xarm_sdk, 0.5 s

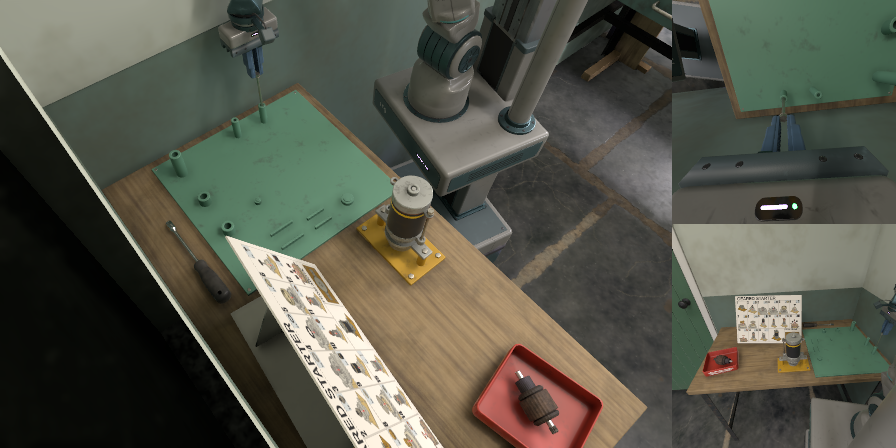R 478 -124 156, 1 0 -100, 98 20 1, 9. Camera 701 711 910, -24 -46 -86, -90 44 1
arm.set_servo_cartesian([478.5, -124.0, 155.8, 179.6, 0.0, 101.4])
arm.set_gripper_position(69)

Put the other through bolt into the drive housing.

arm.set_servo_cartesian([465.7, -81.4, 227.2, 179.8, -0.1, 101.4])
arm.set_gripper_position(0)
